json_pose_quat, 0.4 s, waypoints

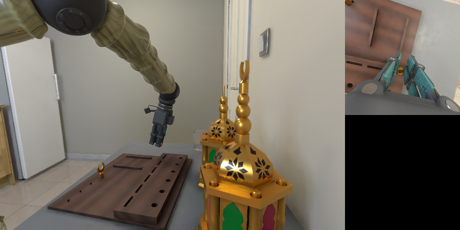R 778 96 95, -24 17 -96, 55 83 0, 18. Base. Camera 638 -674 334, 27 95 -16, 96 -28 -3
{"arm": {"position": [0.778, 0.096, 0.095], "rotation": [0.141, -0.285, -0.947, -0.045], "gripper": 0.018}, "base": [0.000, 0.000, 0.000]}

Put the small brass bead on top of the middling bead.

{"arm": {"position": [0.839, 0.012, 0.219], "rotation": [0.134, -0.443, -0.884, -0.070], "gripper": 0.013}}
